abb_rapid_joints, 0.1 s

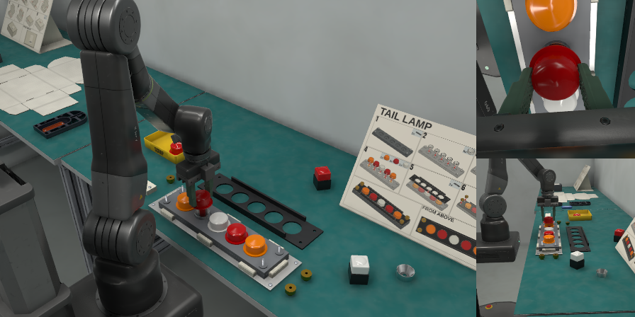R joints -25 17 121 0 42 -64, 340 58 93, 0 0 -100, 100 -2 0, 47. Torso joints 411. Base. Camera -335 -735 902, 60 58 -55, 69 -73 -2
MoveAbsJ [-25.0,16.6,121.4,0.0,41.9,-64.1], vmax, fine, tool0;
g_MoveTo 46.8;
Set_torso [410.5];
Set_base [0.0,0.0,0.0];

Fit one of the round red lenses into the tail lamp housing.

MoveAbsJ [-24.8,21.0,122.8,0.0,36.1,-64.3], vmax, fine, tool0;
g_MoveTo 41.9;
Set_base [0.0,0.1,0.0];
